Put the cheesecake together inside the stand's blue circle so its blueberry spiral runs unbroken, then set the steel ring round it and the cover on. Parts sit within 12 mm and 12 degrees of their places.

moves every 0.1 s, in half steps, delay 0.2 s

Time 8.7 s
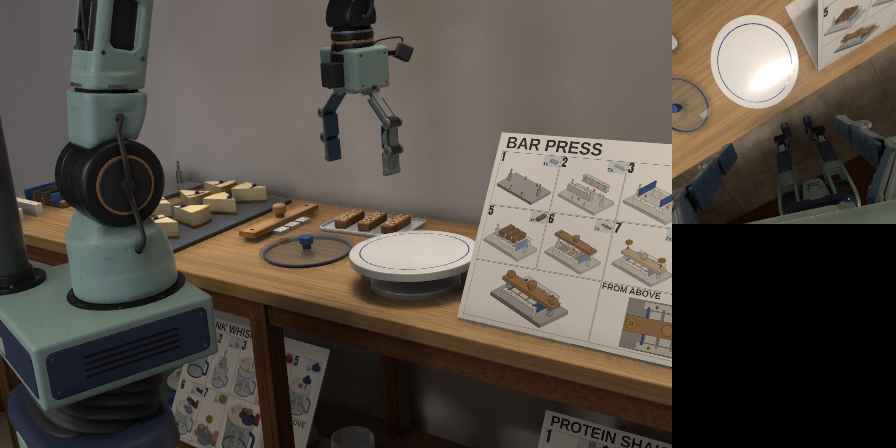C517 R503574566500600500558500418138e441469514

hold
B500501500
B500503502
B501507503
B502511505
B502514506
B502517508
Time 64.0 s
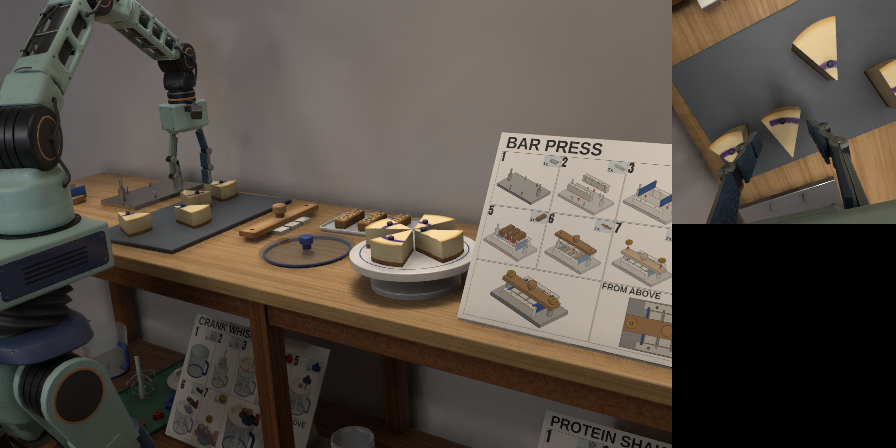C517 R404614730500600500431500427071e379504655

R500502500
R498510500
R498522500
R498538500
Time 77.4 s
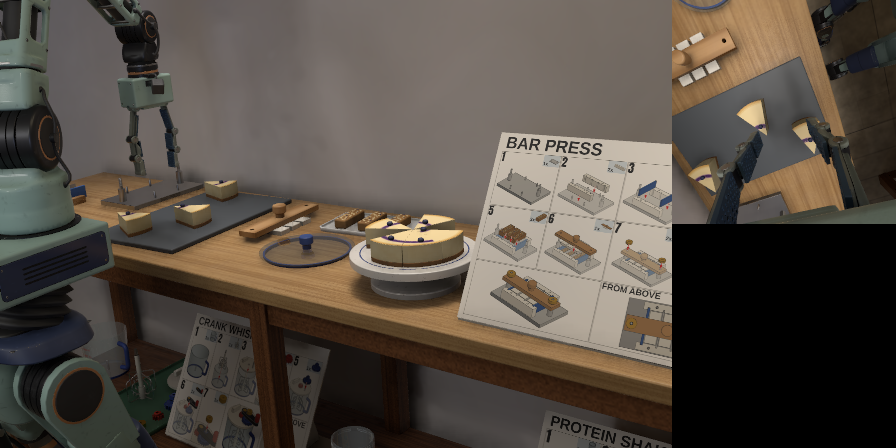C517 R391593689501600500432500426071e371474618

R472586502
R492570500e509522541
R500546500
R502520500
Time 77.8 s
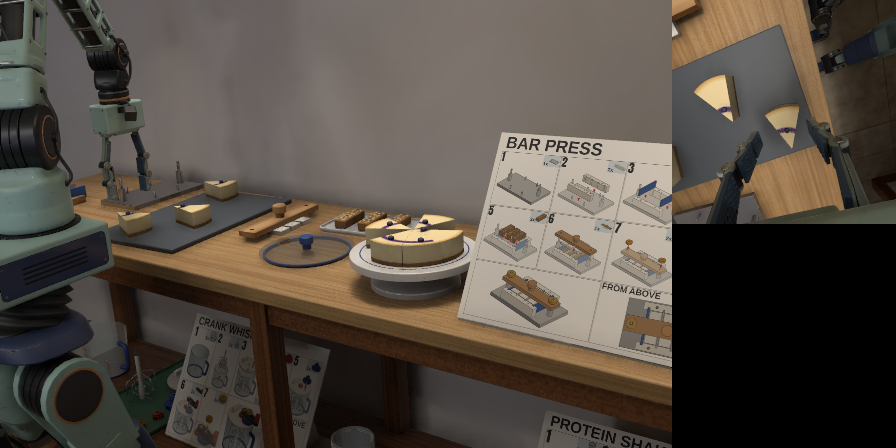C517 R377608691501600500436500423071e367478627

hold
R500500500500500500500
hold
hold
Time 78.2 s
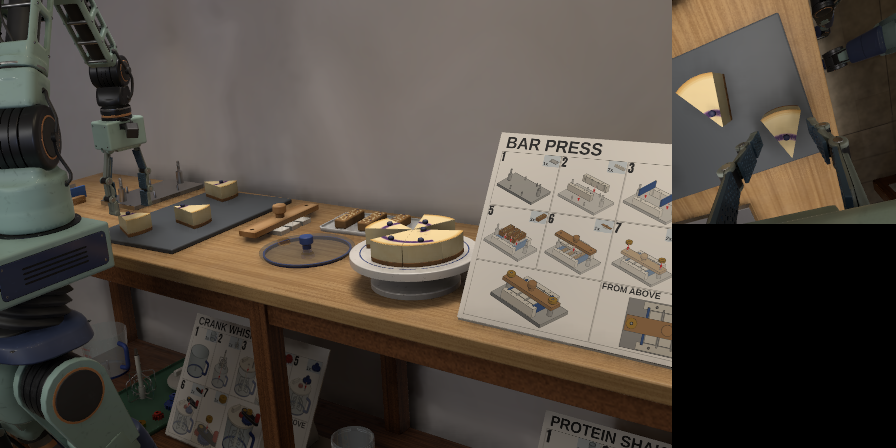C517 R376614691500600500436500423071e369480630

R502510500
R502522498
R500538498
R500544500
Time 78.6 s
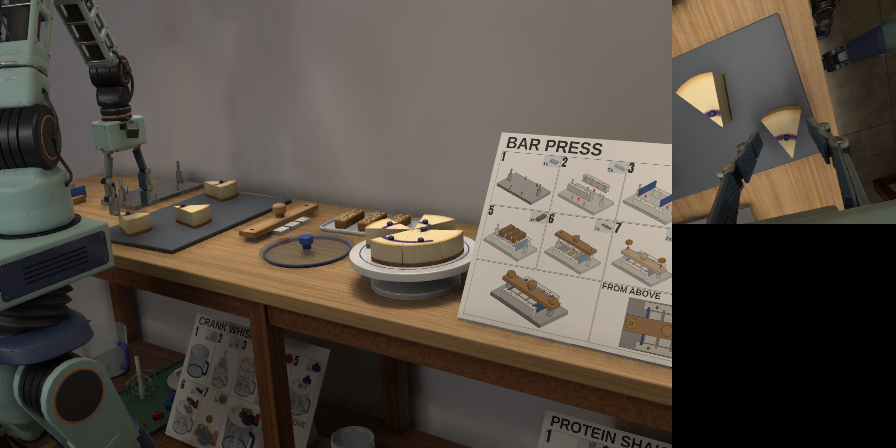C517 R377614691500600500436500423071e369480631

R500538500
R500526500500502500483
hold
hold
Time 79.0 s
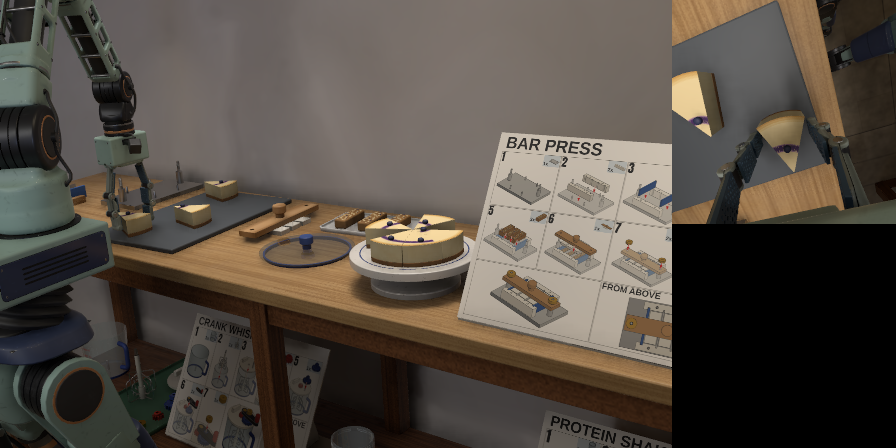C517 R377623690500600500435500424071e369485637

R500500500
R500500500500500500496
hold
hold
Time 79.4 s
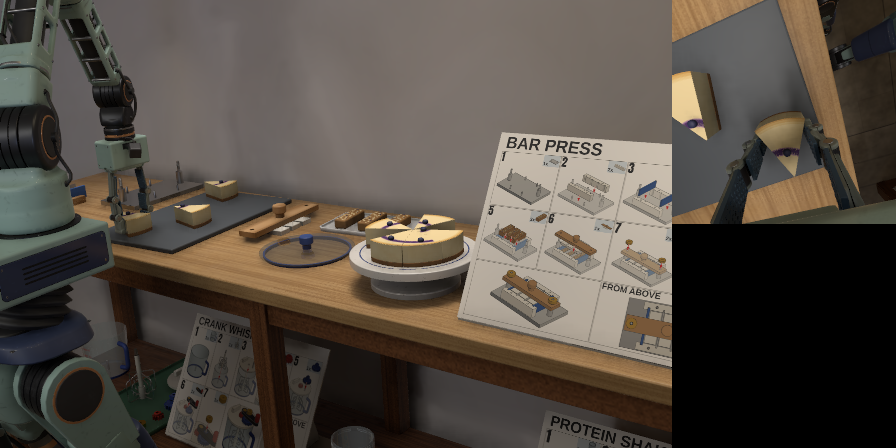C517 R377624690500600500435500424055e369485637

R500500500500500500497
hold
hold
R500500500500500500496
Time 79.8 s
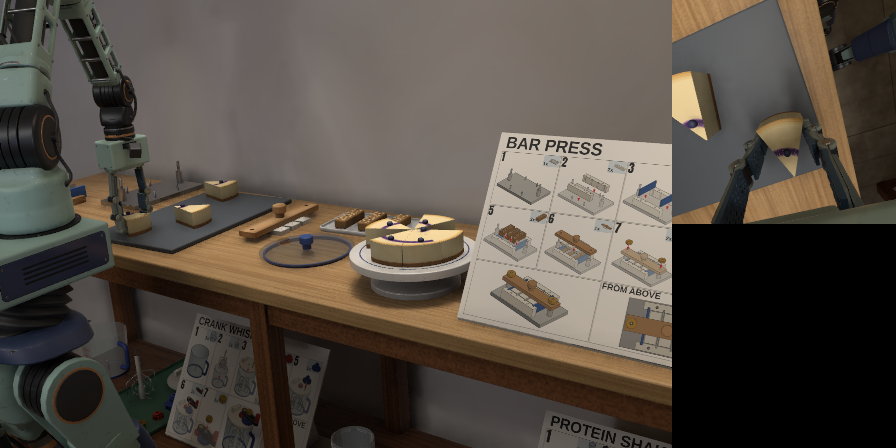C517 R377624690500600500435500424052e369485637

hold
hold
hold
hold
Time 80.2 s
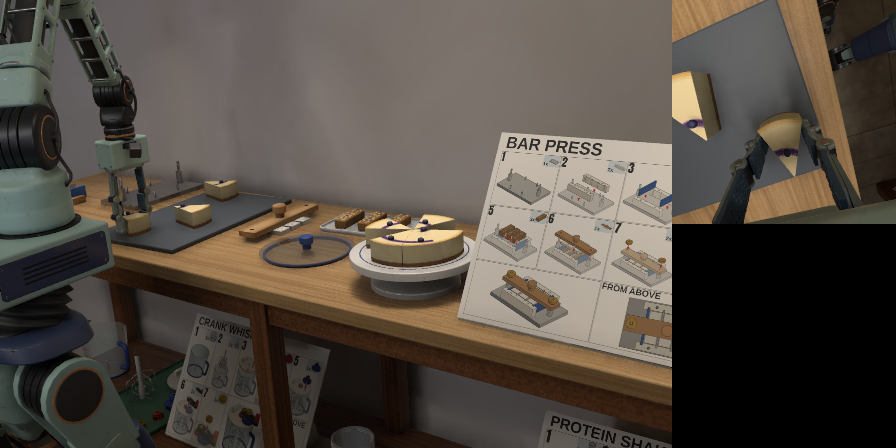C517 R377624690500600499435500424049e369485637

hold
R500484500
R500464500
R500436500
R502414500500498500500
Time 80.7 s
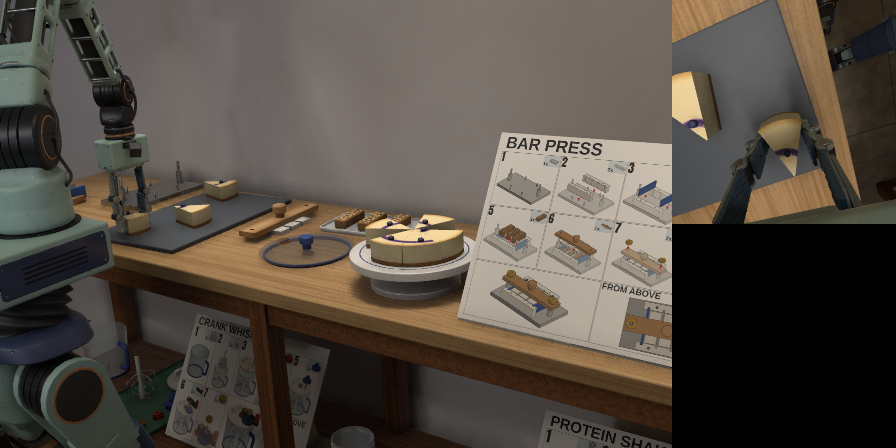C517 R377622690500600499435500424048e369483635

R508400500500496500500
R520400496500492500500
R551418489500478500500
R584438481500466500500
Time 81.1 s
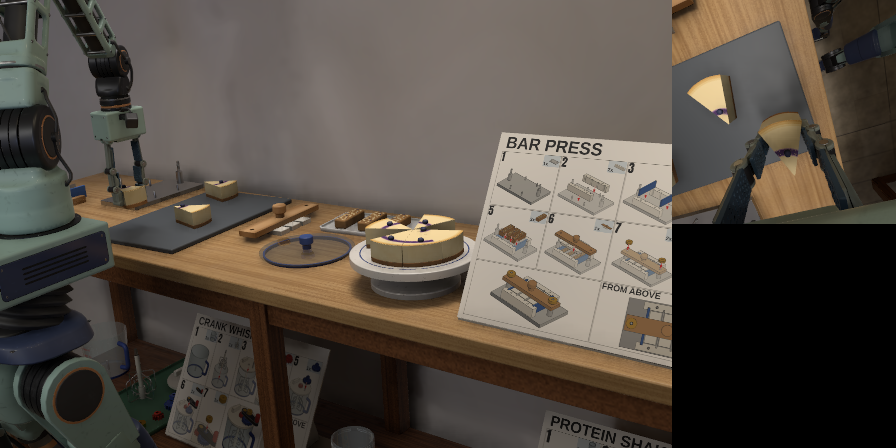C517 R378603690500600500437500423048e369475622

R608468471498456500500
R617490463498450500500
R617500455498446500500
R618500449500446500500
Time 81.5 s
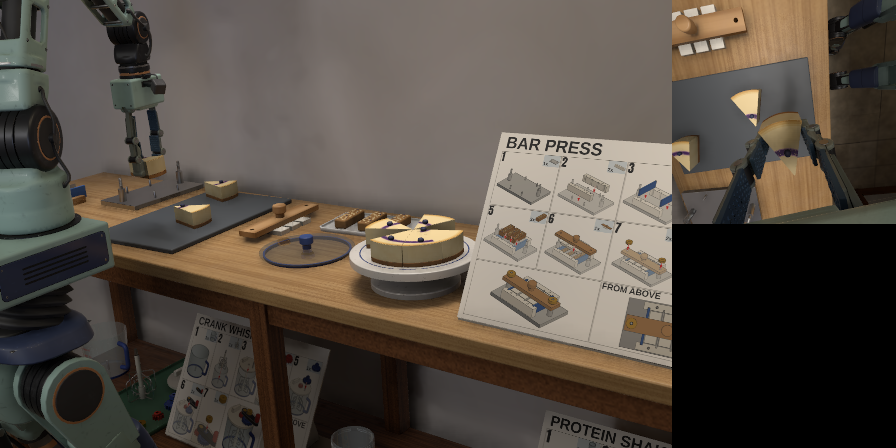C517 R393592686500600500456500410048e373473616

R615500447500446500500
R617500445500444498500
R614500443500444498500
R612500442500446498500
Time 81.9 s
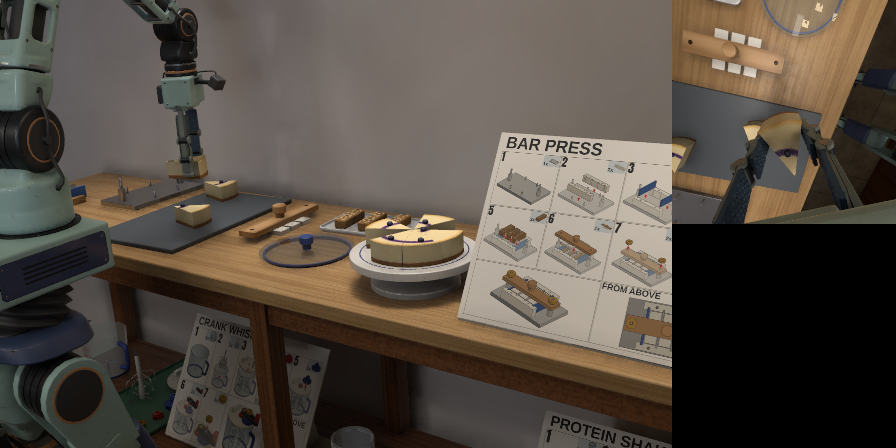C517 R422592675499600500499500400048e384474613

R613500438500446500500
R609500438500446500500
R609500438500446498500
R611498438500444498500
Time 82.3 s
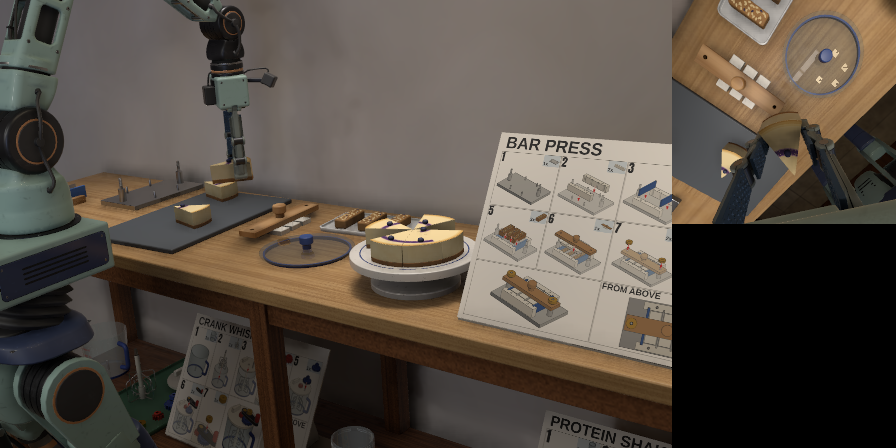C517 R447592662499600500539501408048e394476611

R611500436500446498500
R610500434500446498500
R610500434500446498500
R609500436500446500500
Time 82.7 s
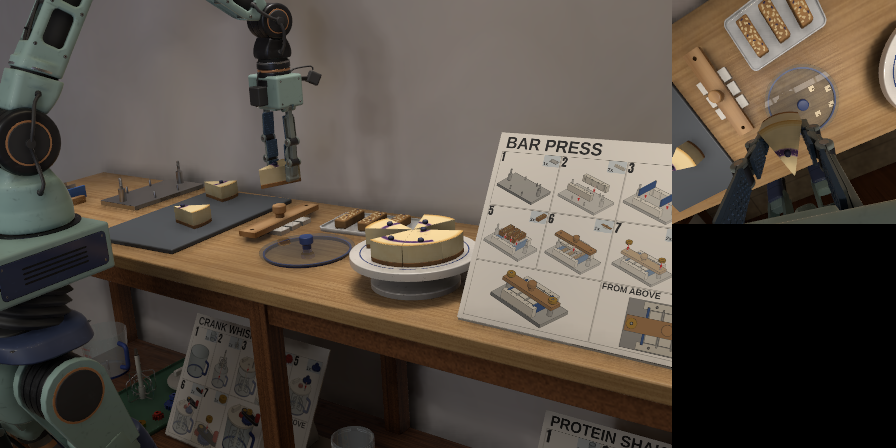C517 R471592648500600500572500431048e407480608

R608500435500446500500
R610500434500446498500
R606502435500448498500
R599508439502450498500
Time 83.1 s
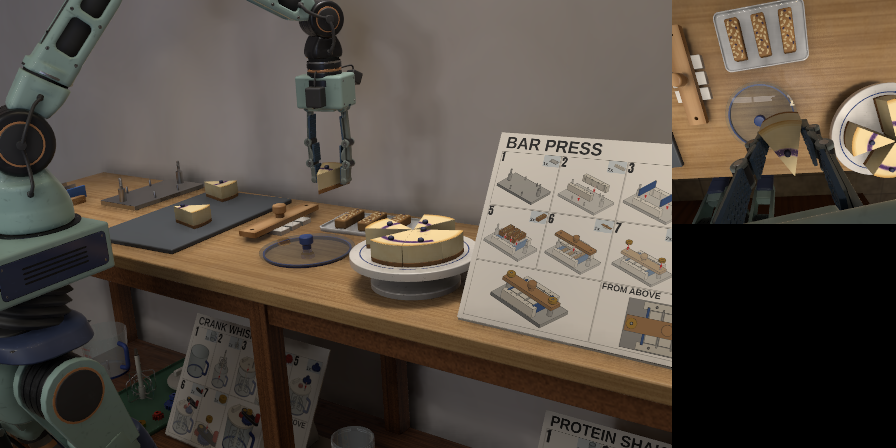C517 R492592636499600500592501460048e418487605

R592516444502454498500
R578522454500462498500
R551526470500474498500
R526524486500488498500
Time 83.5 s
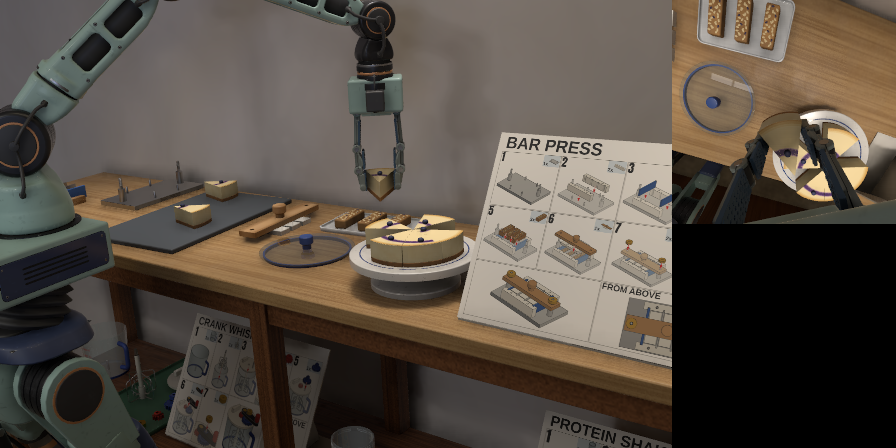C517 R516595621499600500600501500048e437502598

R507512496500496498500
hold
hold
hold
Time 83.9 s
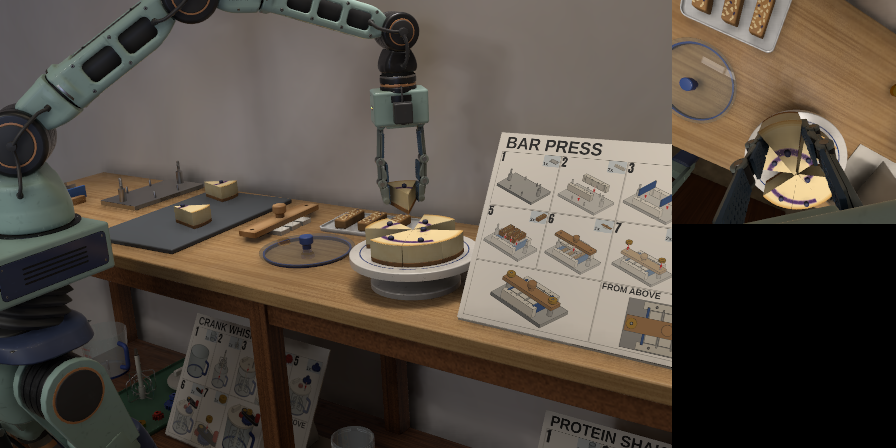C517 R521599618499600500600501509048e439506597

R500512502
R500524502
R500538502
R500544500
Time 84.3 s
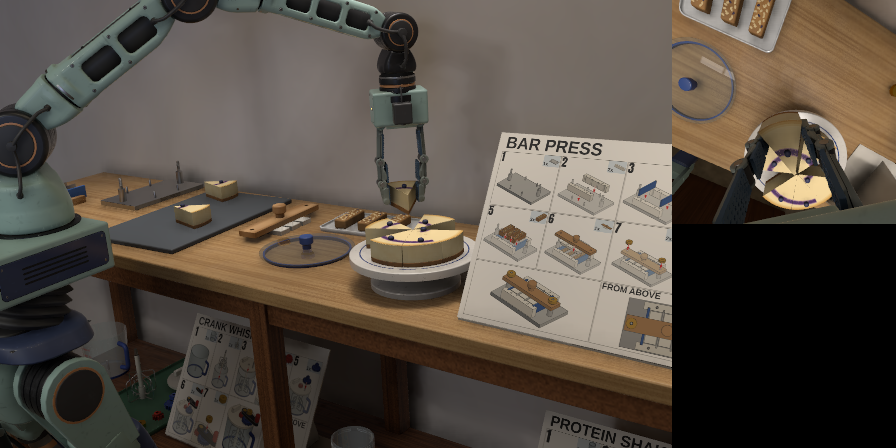C517 R521599618500600500600500509048e439506597

R500544498
R499536496
R501524496
R499514496500500500525
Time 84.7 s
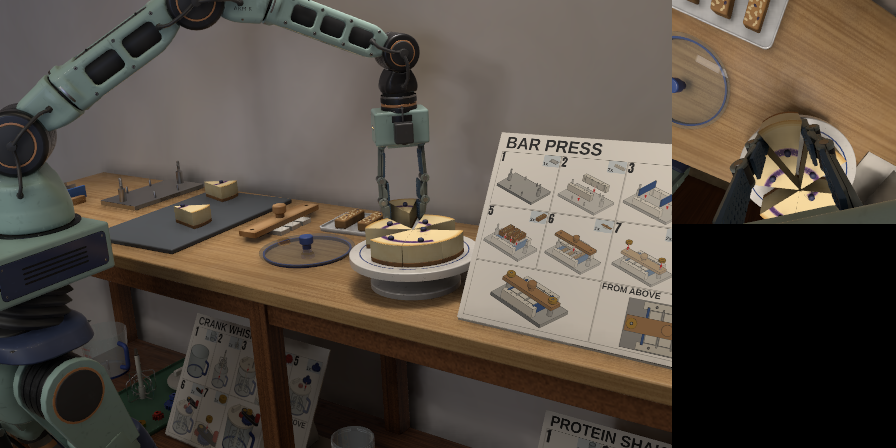C517 R521609618500600500600500509048e442509597

R500508498
hold
R500500500
hold
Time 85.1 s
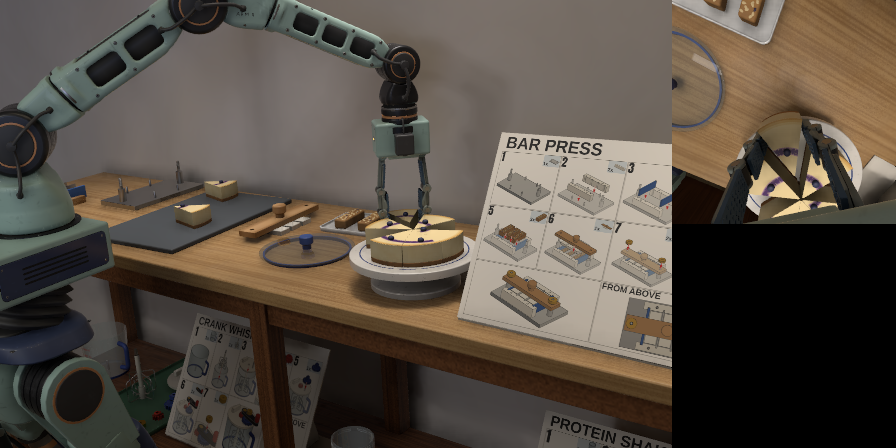C517 R521612618500600500600500509059e442510597

hold
R501500504
R499500521
R496500538
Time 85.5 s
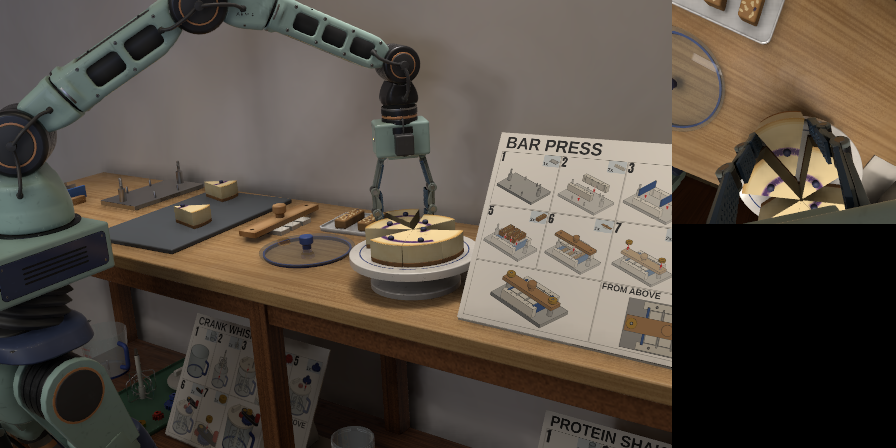C517 R521612618500600500600500509073e442510597

R496500546
R496500546500500500475
R498500527
hold
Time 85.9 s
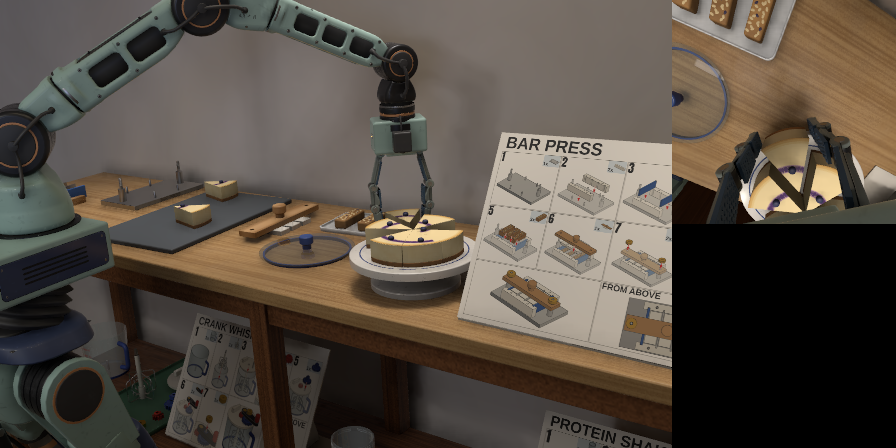C517 R521612626500600500600500509073e442511601

R500500500
R500500500
hold
R501500496
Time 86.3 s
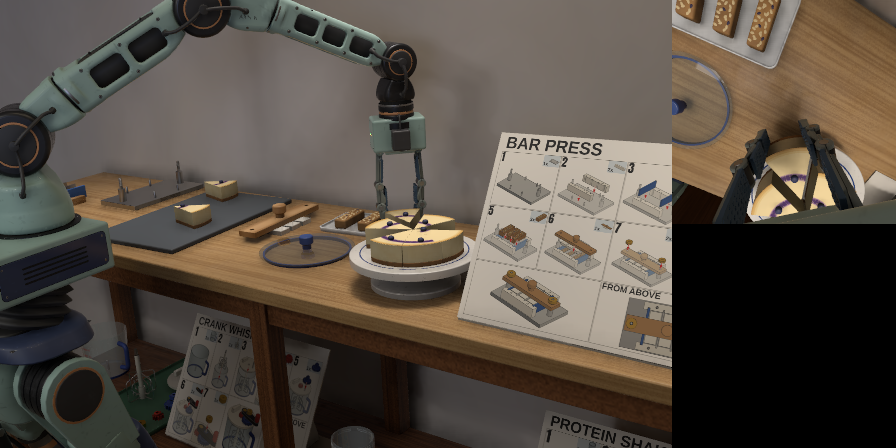C517 R521612628500600500600500509048e442512602

R502500483
R502500471
R503500460
R505500458
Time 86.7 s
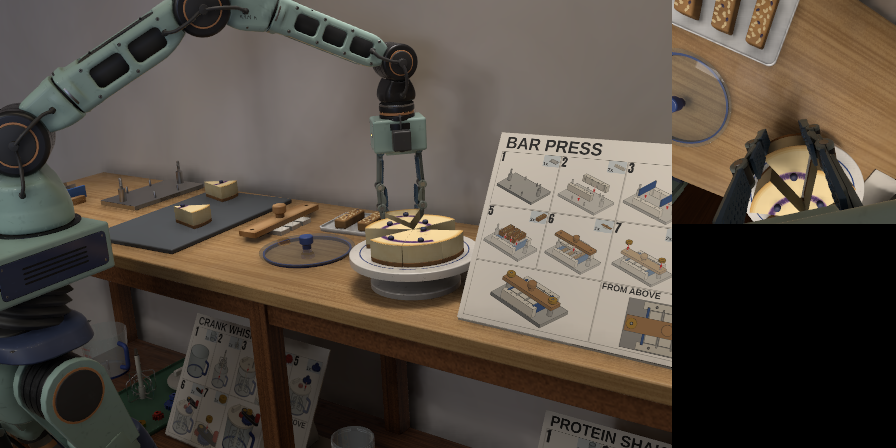C517 R521612625500600500600500509048e442511601

R505500466
R501500479
hold
hold
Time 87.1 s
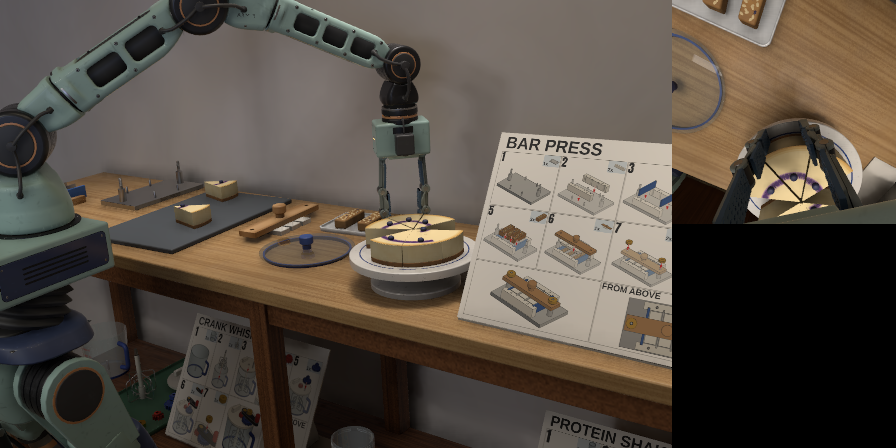C517 R522612618500600500600500509048e442510597

R500500500
hold
R500498500
R499488504
R499474506
R499454506
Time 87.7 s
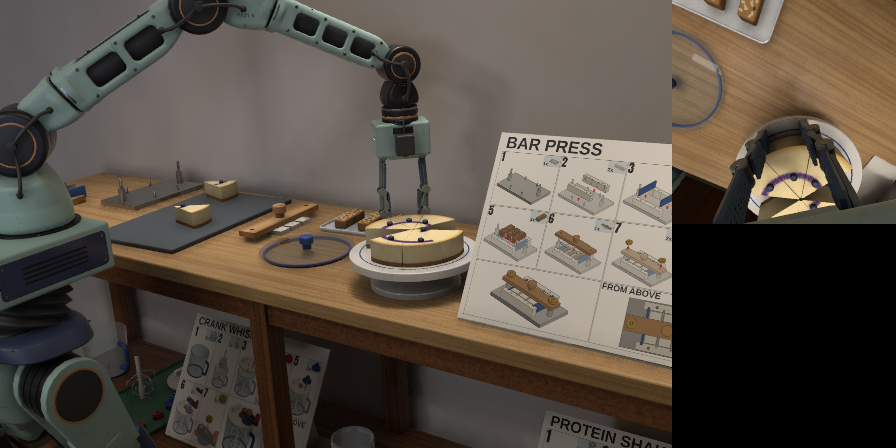C517 R521612617500600500600500509048e442510597

R497436505500498500503
R486426520500496500500
R470432540500492500511
R451454566500486500500
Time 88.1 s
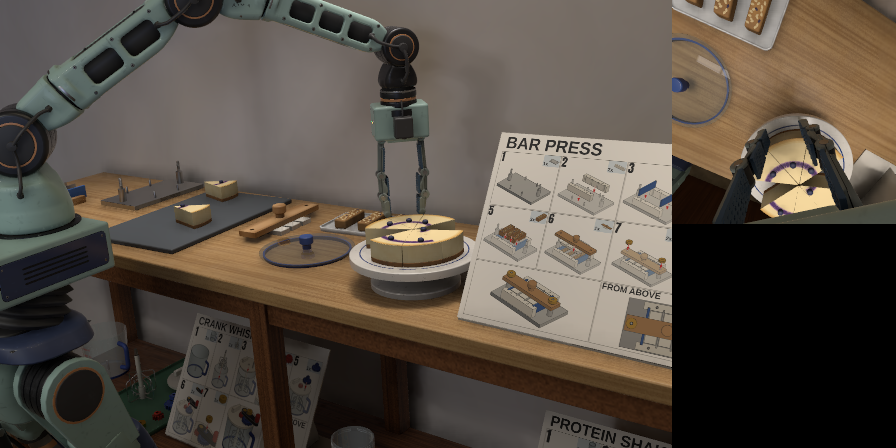C517 R521601619500600500599500510051e438505598

R435478586500480500509
R428494598500478500500
R426498601500478502504
R426500601500478502500
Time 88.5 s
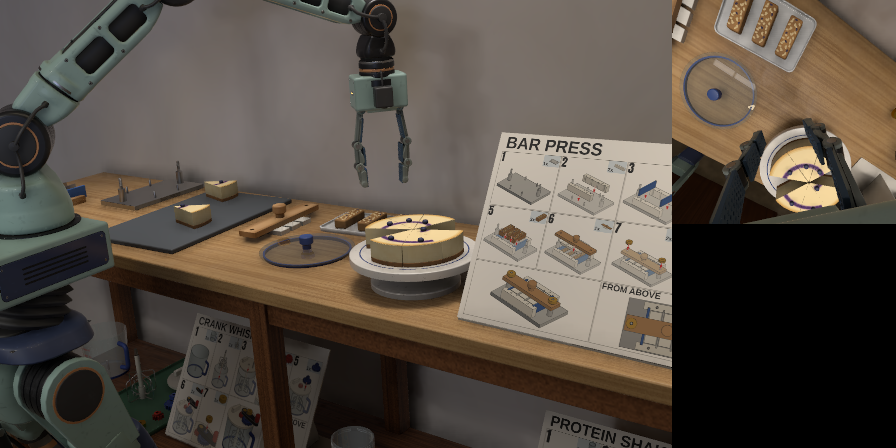C517 R511593632501600500598499520066e432498601

R426500601500478500500
R424500601500478500500
R424500601500478502500
R429500596500480502500
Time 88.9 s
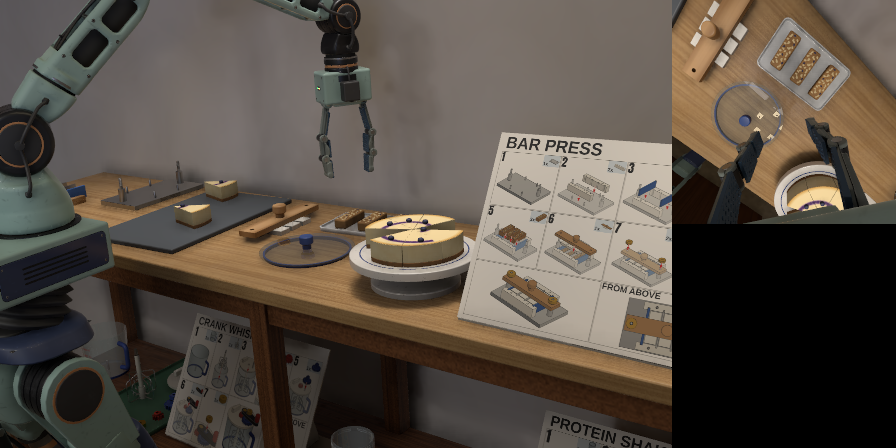C517 R495592653501600500593499535070e425493609

R433500587500480500503
R448500567500484500500
R468500542500490502500
R488500519
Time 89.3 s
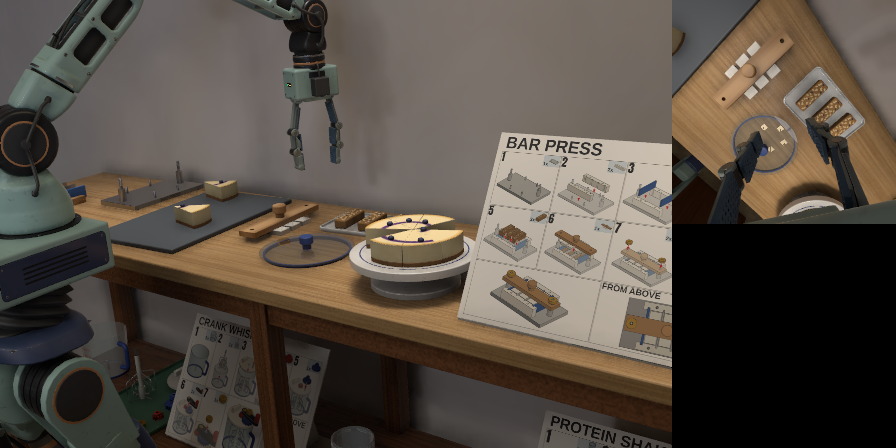C517 R478592676501600500586500551073e418492618

hold
R500500500
hold
hold
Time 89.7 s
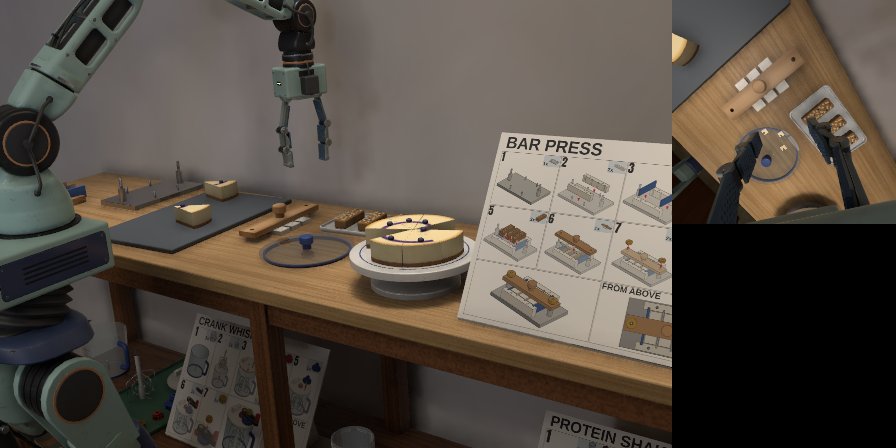C517 R475592680500600500584500554073e418493620

hold
B500502500
B500508500
B500517500
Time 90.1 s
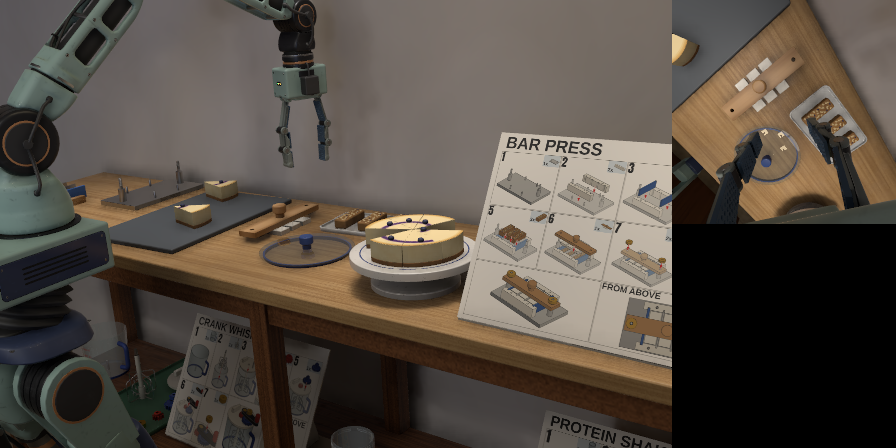C517 R475592680500600500584500554073e418493620

B500524500
B499527500
B499525500
B500519500
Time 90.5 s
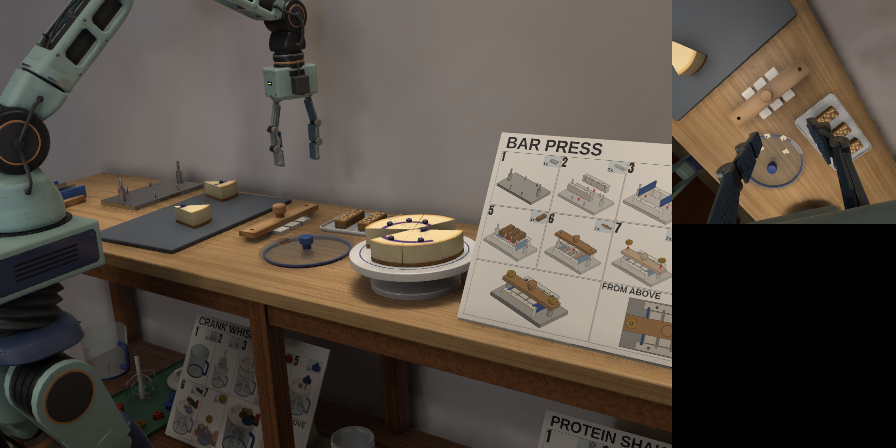C517 R468592685500600500584500554072e411493625

B500509500
hold
hold
hold
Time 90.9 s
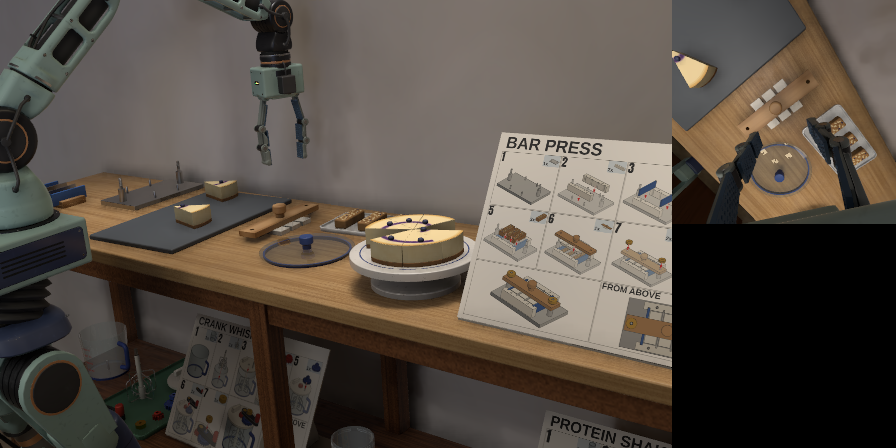C517 R463592689500600500584500554073e406493628

hold
hold
R498500502
R487500517500496500500
R470500540500492500500
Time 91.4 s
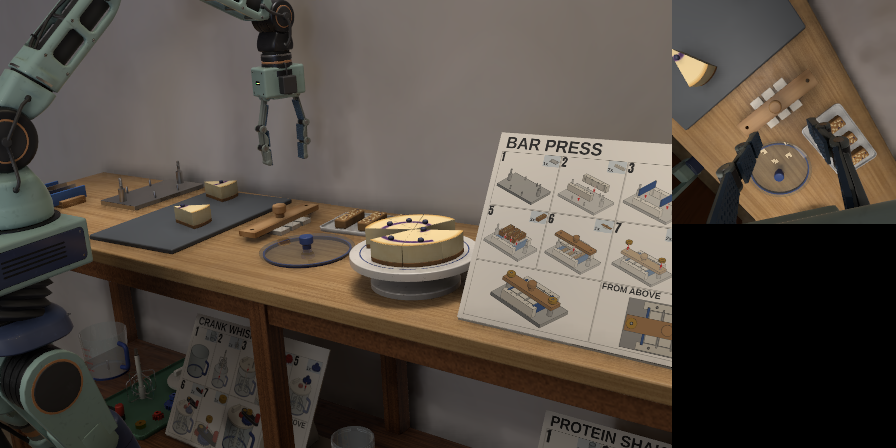C517 R464592688500600500584500554073e407493628

R448500569500484500500
R431500594500480500500
R423500605500478498500
R421500606500476498500
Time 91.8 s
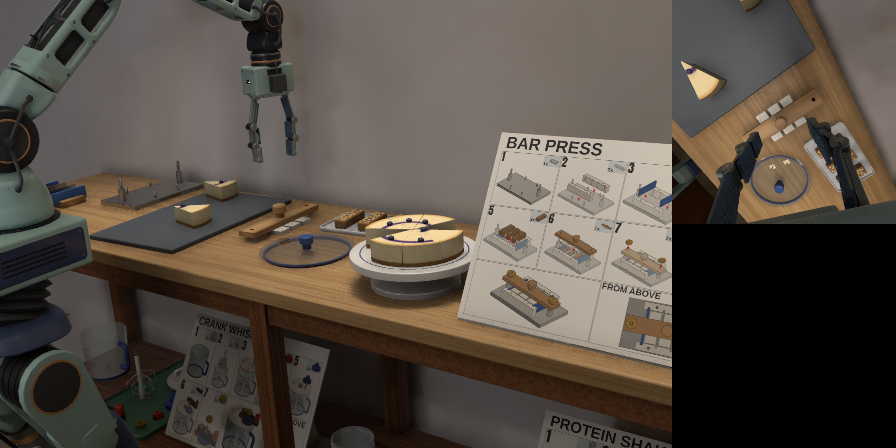C517 R453592702499600500578500562072e404495634

R419500606500476500500
R420502608500476500500
R422504608502478500500
R423506604502478500500
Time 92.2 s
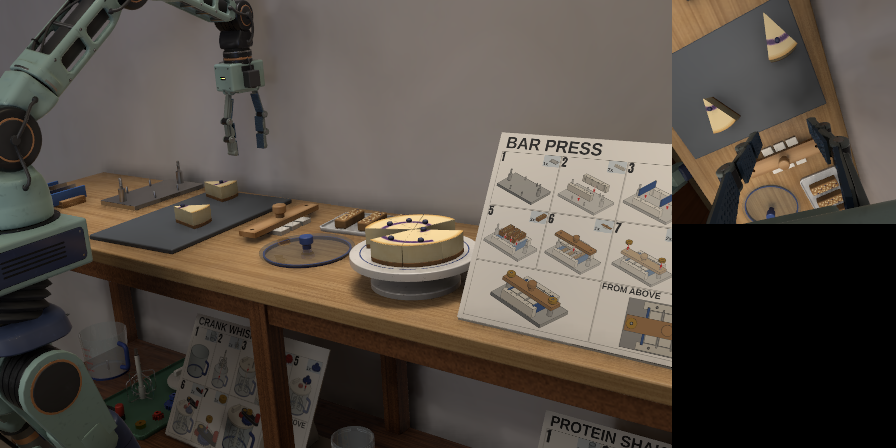C517 R435592725500600499566500575073e399502648

R426524599502478502500
R436548588500480500500
R458576559500488500500
R478590530502494500500
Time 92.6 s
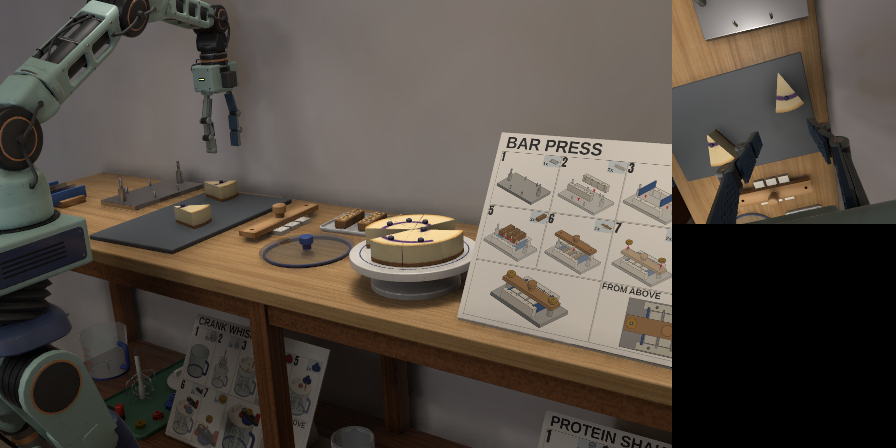C517 R420597746500600499553501585072e393517663

R495574507
R500548502
R502520500
hold
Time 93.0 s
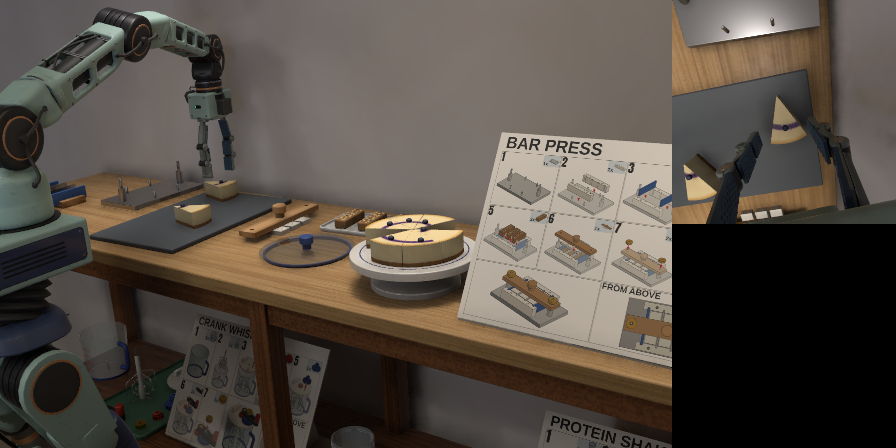C517 R417612750500600499551501586073e392524667

R502500500
hold
hold
R500510500
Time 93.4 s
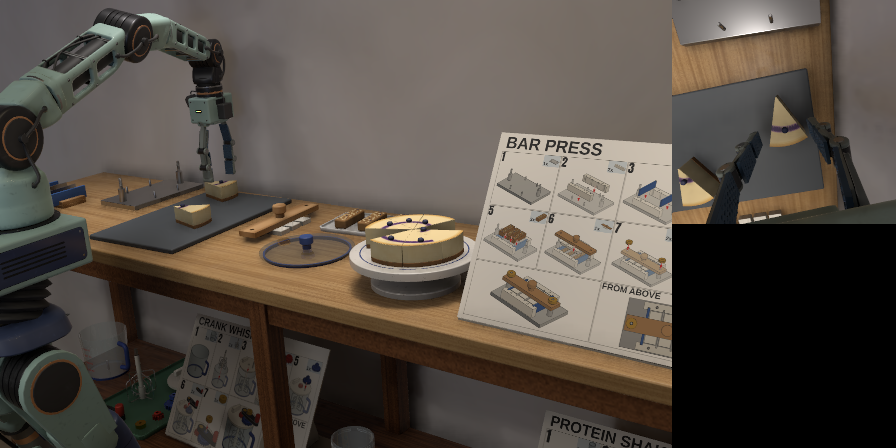C517 R417614750500600500551500586072e393525667

R502522500
R502538500
R502544500
R500538500
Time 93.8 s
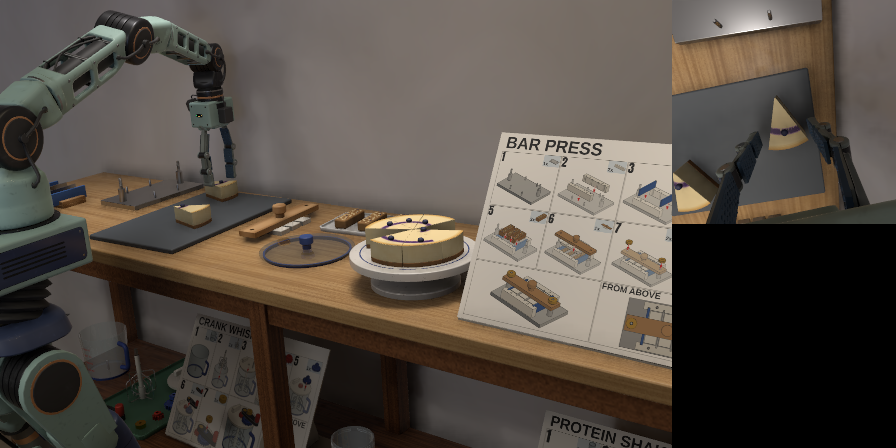C517 R417617750500600500551500586072e393526667

R500524500500500500482
R500510502
hold
R500500500
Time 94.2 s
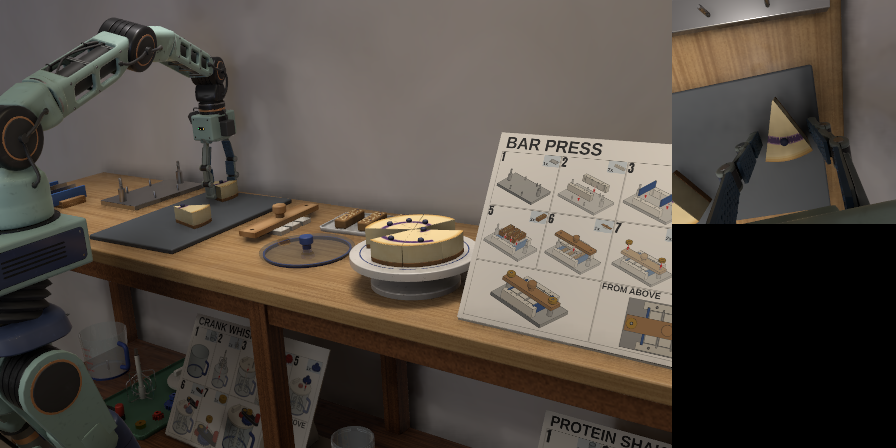C517 R417624750500600500551500586067e394530669

hold
hold
R500500500500500500496
hold
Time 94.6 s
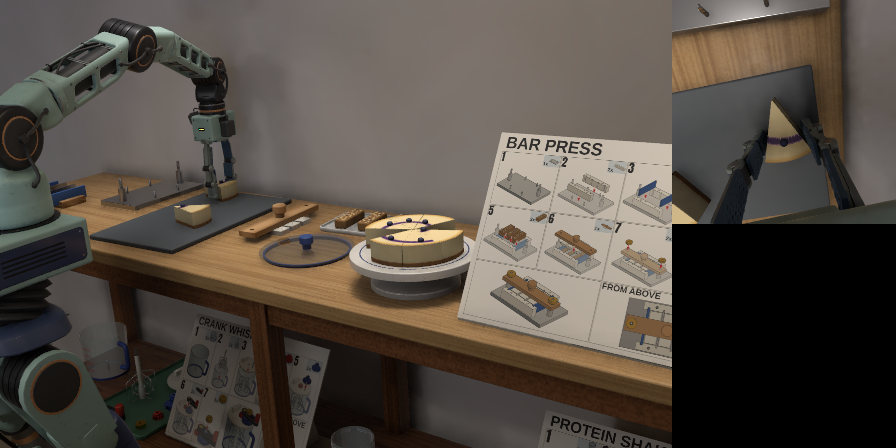C517 R417624750500600500551500586055e393530669

hold
hold
hold
hold
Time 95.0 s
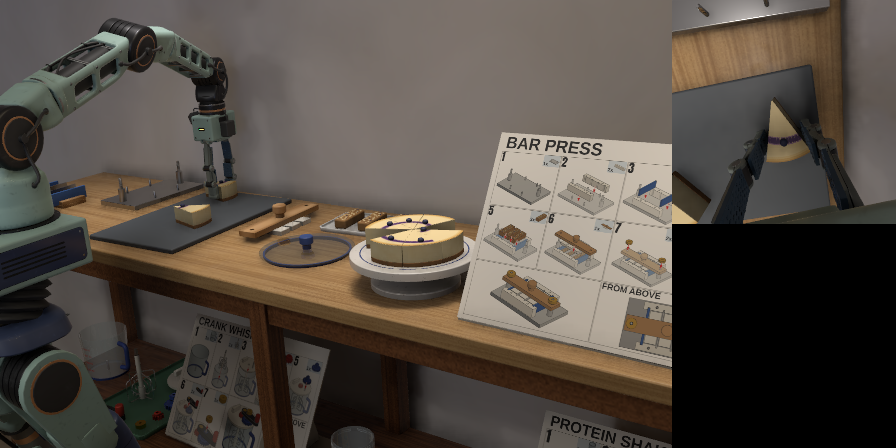C517 R417624750500600500551500586052e394530669

R500500500500500500496
hold
hold
hold
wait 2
